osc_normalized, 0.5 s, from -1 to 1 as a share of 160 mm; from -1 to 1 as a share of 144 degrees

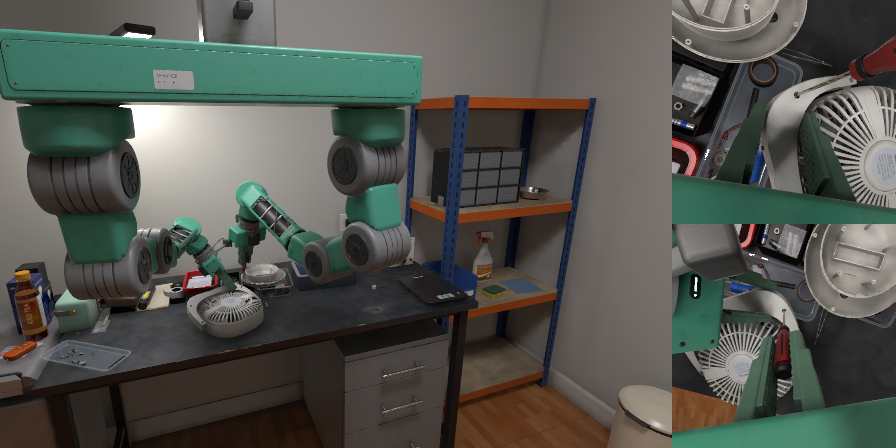R 514 -50 160, 24 12 -96, 46 -89 0, 14. L 543 -13 71, -1 -54 -84, -100 -4 4, 36. Base. Camera -687 95 623, 90 -35 -27, -36 -93 0

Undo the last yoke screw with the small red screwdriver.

[-0.005, 0.001, 0.019, 0.032, 0.018, -0.123, 1.00, 0.000, 0.000, 0.000, 0.000, 0.000, 0.000, 0.37, 0.000, 0.000, 0.000]
